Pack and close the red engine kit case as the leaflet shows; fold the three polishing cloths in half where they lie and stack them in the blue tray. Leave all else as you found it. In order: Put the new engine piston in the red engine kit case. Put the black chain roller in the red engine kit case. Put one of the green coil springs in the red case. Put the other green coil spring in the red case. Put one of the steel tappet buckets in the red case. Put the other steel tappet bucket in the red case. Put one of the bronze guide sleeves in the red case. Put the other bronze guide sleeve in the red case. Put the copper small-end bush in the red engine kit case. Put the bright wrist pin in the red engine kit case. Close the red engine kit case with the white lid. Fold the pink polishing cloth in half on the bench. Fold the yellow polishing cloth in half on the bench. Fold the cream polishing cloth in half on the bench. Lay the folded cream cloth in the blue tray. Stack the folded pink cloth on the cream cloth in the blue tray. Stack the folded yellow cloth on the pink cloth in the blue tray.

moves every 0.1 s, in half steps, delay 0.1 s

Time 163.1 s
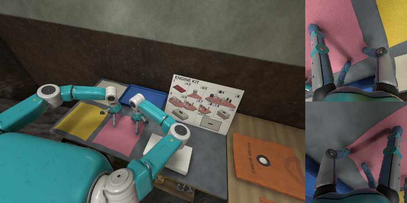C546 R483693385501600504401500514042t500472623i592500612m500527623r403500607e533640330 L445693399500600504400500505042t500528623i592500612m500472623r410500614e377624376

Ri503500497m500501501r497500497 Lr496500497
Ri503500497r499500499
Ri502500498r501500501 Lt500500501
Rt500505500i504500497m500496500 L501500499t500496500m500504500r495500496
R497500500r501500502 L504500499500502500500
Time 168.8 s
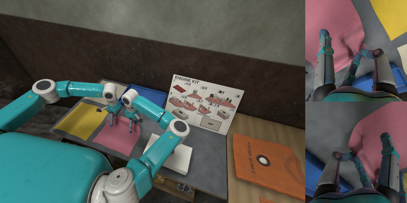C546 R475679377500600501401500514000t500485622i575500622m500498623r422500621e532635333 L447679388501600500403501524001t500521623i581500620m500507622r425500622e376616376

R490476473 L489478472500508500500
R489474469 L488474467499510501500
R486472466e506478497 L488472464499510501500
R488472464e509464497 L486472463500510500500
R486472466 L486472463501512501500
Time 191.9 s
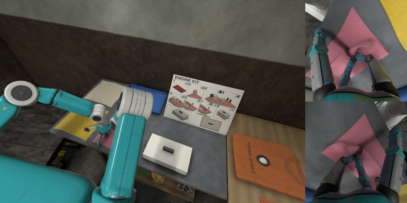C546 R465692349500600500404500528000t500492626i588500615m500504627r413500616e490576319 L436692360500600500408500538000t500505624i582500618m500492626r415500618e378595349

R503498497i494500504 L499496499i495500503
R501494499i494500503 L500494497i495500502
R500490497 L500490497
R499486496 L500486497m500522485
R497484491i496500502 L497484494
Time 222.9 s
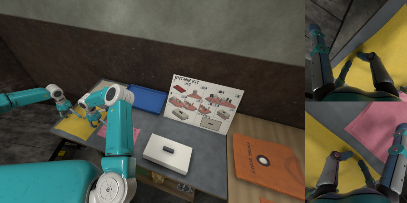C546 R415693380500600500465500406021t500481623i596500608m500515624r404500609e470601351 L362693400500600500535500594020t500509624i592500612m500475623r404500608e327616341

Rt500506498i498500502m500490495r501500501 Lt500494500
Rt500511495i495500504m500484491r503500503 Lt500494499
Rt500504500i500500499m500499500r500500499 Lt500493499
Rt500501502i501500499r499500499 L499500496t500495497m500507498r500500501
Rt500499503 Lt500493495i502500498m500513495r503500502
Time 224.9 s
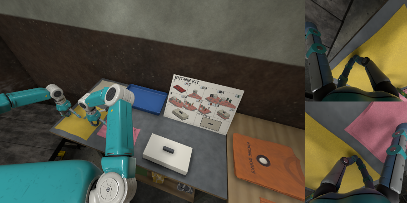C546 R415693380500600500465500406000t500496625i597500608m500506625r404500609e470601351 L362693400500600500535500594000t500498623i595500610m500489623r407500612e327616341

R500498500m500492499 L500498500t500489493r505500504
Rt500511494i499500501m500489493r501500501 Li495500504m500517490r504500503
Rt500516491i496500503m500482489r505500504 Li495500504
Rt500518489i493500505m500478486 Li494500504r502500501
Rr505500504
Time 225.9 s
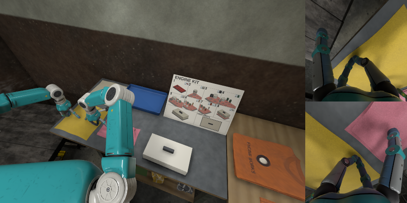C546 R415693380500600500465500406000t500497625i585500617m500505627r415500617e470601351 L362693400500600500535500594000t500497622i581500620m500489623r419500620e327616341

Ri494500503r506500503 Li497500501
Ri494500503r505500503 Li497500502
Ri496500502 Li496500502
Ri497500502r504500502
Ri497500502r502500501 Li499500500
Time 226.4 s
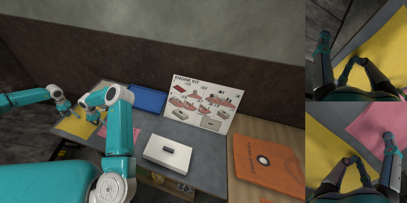C546 R415693380500600500465500406000t500497625i578500621m500505627r421500621e470601351 L362693400500600500535500594000t500497622i577500622m500489623r418500619e327616341

Li499500500
Rr501500500
hold
Rr501500500
Rr502500501
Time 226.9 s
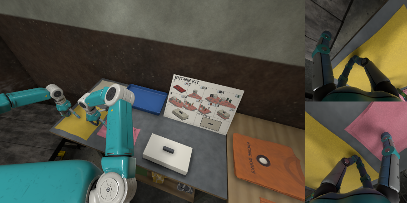C546 R415693380500600500465500406000t500497625i576500622m500505627r423500621e470601351 L362693400500600500535500594000t500497622i575500622m500489623r418500619e327616341

hold
hold
hold
hold
hold
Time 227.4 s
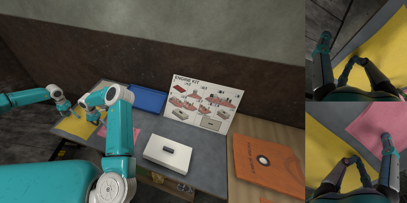C546 R415693380500600500465500406000t500497625i576500622m500505627r425500622e470601351 L362693400500600500535500594000t500497622i575500622m500489623r418500619e327616341

hold
hold
hold
hold
hold
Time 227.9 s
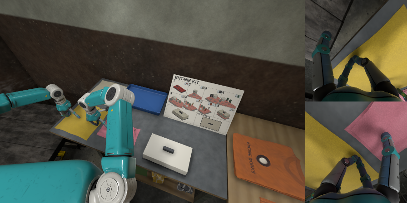C546 R415693380500600500465500406000t500497625i576500622m500505627r425500622e470601351 L362693400500600500535500594000t500497622i575500622m500489623r417500619e327616341

hold
hold
hold
hold
hold
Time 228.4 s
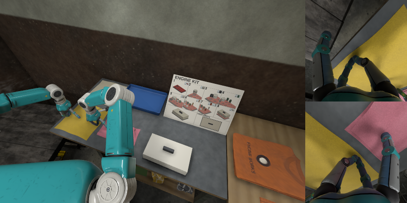C546 R415693380500600500465500406000t500497625i576500622m500505627r425500622e470601351 L362693400500600500535500594000t500497622i575500622m500489623r417500619e327616341

hold
hold
hold
hold
hold
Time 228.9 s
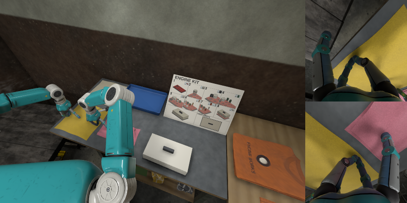C546 R415693380500600500465500406000t500497625i576500622m500505627r425500622e470601351 L362693400500600500535500594000t500497622i575500622m500489623r417500619e327616341

hold
hold
hold
hold
hold
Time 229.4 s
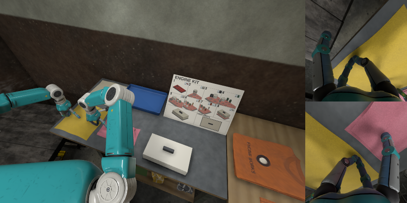C546 R415693380500600500465500406000t500497625i576500622m500505627r425500622e470601351 L362693400500600500535500594000t500497622i575500622m500489623r417500619e327616341

hold
hold
hold
hold
hold
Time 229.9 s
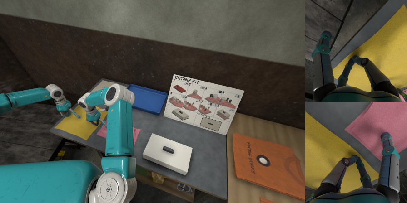C546 R415693380500600500465500406000t500497625i576500622m500505627r425500622e470601351 L362693400500600500535500594000t500497622i575500622m500489623r417500619e327616341

hold
hold
hold
hold
hold
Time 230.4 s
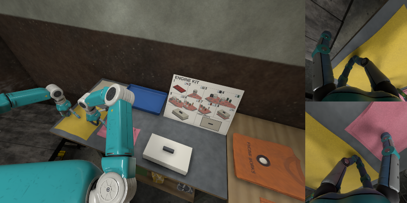C546 R415693380500600500465500406000t500497625i576500622m500505627r425500622e470601351 L362693400500600500535500594000t500497622i575500622m500489623r417500619e327616341

hold
hold
hold
hold
hold
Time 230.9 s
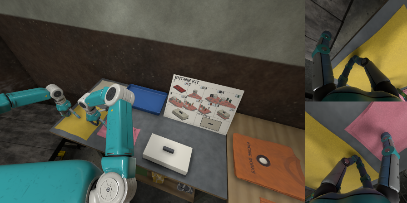C546 R415693380500600500465500406000t500497625i576500622m500505627r425500622e470601351 L362693400500600500535500594000t500497622i575500622m500489623r417500619e327616341

hold
hold
hold
hold
hold
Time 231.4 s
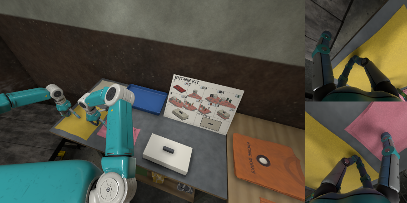C546 R415693380500600500465500406000t500497625i576500622m500505627r425500622e470601351 L362693400500600500535500594000t500497622i575500622m500489623r417500619e327616341

hold
hold
hold
hold
hold
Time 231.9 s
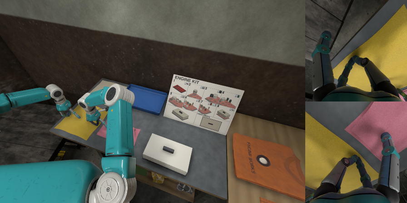C546 R415693380500600500465500406000t500497625i576500622m500505627r425500622e470601351 L362693400500600500535500594000t500497622i575500622m500489623r417500619e327616341

hold
hold
hold
hold
hold
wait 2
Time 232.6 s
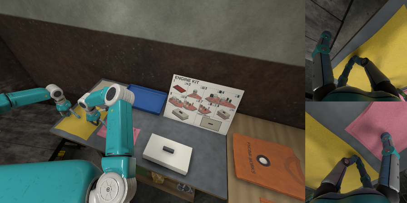C546 R415693380500600500465500406000t500497625i576500622m500505627r425500622e470601351 L362693400500600500535500594000t500497622i575500622m500489623r417500619e327616341

hold
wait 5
Rt500515491r499500500 Lt500490493
Rt500506495i504500498m500488492r495500497 L501496499t500499497i504500498m500509494r496500497
Rt500487499i512500493m500511498r488500494 Lt500519502i512500494m500492499r490500493
R499500501t500474500i516500490m500526498r483500489 Lt500534501i516500491m500478500r491500493
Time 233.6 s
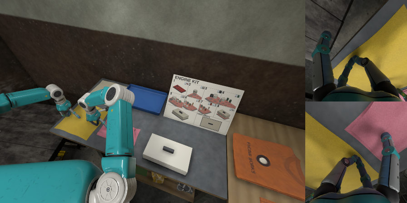C546 R415693380500600500465500406000t500496624i577500621m500505626r423500621e470601351 L362693400500600500535500594000t500499622i577500621m500490622r416500618e327616341

Rt500474499i512500493m500531497r485500490 L499496499t500534502i514500491m500476501
Rt500480499i510500492m500527498r491500493 Lt500522499
Rt500486498i507500494m500517498r493500494 Lt500513499i504500496r496500497
Rt500494500m500506500 L501496499t500504499i503500497
Rt500498500 Lt500501500i503500497
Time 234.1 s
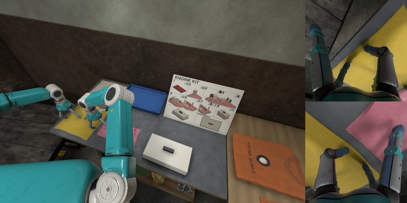C546 R415693381500600500465500406056t500466623i593500612m500535622r406500611e470601351 L362693400500600500535500594055t500535623i591500613m500467623r411500614e327616341

R499496499m500499501 Lr497500497
Lr497500497
Lr497500497
Lr494500494
hold
R500500497
R501502499 L501500499r497500497
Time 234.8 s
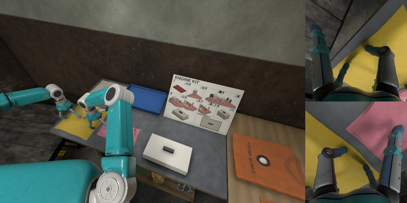C546 R415693381500600500465500406057t500465623i593500612m500535623r405500610e470601351 L362693400500600500535500594056t500535623i591500613m500466623r407500611e327615341

R501502499 L501502499r497500497
R500502500
R500504500 L499500499
R501504499m500499500 Lm500499501
hold
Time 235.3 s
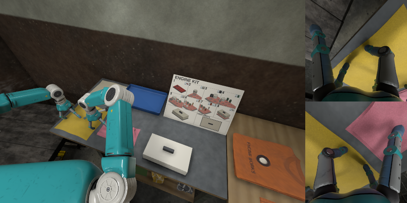C546 R415693381500600500465500406057t500465623i593500612m500535623r405500610e470602351 L362693400500600500535500594055t500535623i591500613m500466623r407500612e327616341

R501506499 L500502500
hold
L499502499
Lm500498501
Rm500498500
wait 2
R499506499t500508500m500492500 L501502499t500492500i505500495m500508500
Rt500511500m500489500 Lt500498500m500503500
R497506500t500509500m500491500 Lt500492498i504500497m500512497r498500498
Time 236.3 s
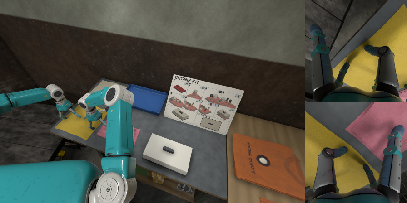C546 R415693381500600500465500406055t500467623i593500612m500535623r405500610e469602351 L362693400499600500535500594051t500532623i591500613m500467623r407500612e327616341

Rt500507497i503500498m500488497r500500499 L503504500t500495500i505500496m500500499r496500497
R499508501t500514494i501500500m500476492r502500502 L504502499m500499500
Rt500518492i497500502m500470487r505500504 L504500499t500497501
R499504501t500514494i494500505m500475489r506500504 Lt500497499m500504500
Rt500510497i494500505m500486494r506500504 L504502496t500491496i498500501m500515496r501500500
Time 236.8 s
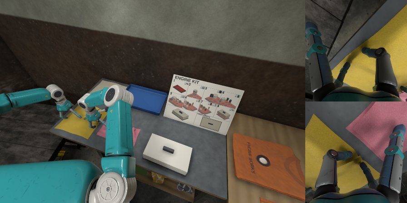C546 R414695381500600499465500406012t500486617i591500613m500511616r409500613e469603351 L363693400500600500535500594044t500526623i596500609m500469622r406500610e327616341

Rt500503501i496500503m500498502r506500504 Lt500484493i496500504m500525491r503500503
Rt500498503m500504505r506500504 Lt500484493i493500505m500525490r506500504
Rt500498503m500505506r506500503 Lt500488495i494500505m500518492r505500504
Rt500499503r506500503 Lt500512506i505500495m500488507r495500495
Rt500491505i506500495m500512506r489500492 Li507500494
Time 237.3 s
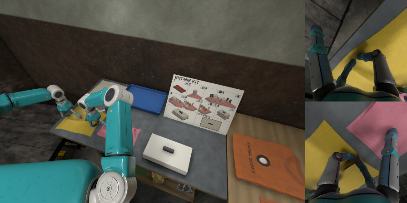C546 R414695381500600500465500406007t500489619i586500617m500509618r418500619e469602351 L363694400500600500535500594000t500508616i589500615m500494613r411500615e328616341

Rt500484504m500514504r486500490 Lt500514506r496500496
Rt500482503m500514504r486500490 Lr497500497
R500502500t500483502i506500496m500513503 Lt500504501m500494502
Rt500487502i505500496m500512503 Lm500494502
R500504497500500500500m500512503 Lt500506501m500493503
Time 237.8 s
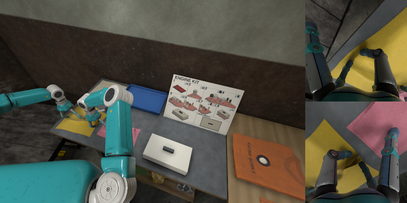C546 R414694381500600500465500406030t500475621i589500614m500519621r405500609e469602351 L363693400500600500535500594028t500521622i596500609m500480622r409500613e327616341

R500504497t500495502i505500496m500512504 Lm500493503
Ri505500496m500512504 Lt500505501m500492503
R500498500t500498502m500512504 L500498500m500492503
Rt500499502m500512504 Lt500502501m500491503
Rt500501501m500511503 Lt500500501
